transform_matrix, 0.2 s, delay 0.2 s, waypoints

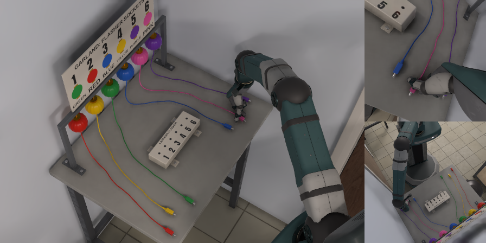R 544 -316 4, -60 2 -80, 80 -3 -60, 0, tips 58 45 115, 20 42 118, 6 34 76. Camera -24 614 1501, 39 -42 -82, -72 -69 1
matrix: 0.038 0.799 -0.600 0.544 0.999 -0.031 0.022 -0.316 -0.001 -0.600 -0.800 0.004; gripper: 0.000; thumb: 0.058 0.045 0.115; index: 0.020 0.042 0.118; middle: 0.006 0.034 0.076

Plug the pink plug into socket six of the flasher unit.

matrix: 0.039 0.798 -0.601 0.543 0.999 -0.034 0.021 -0.316 -0.003 -0.601 -0.799 0.005; thumb: 0.058 0.046 0.115; index: 0.024 0.054 0.124; middle: 0.006 0.034 0.077
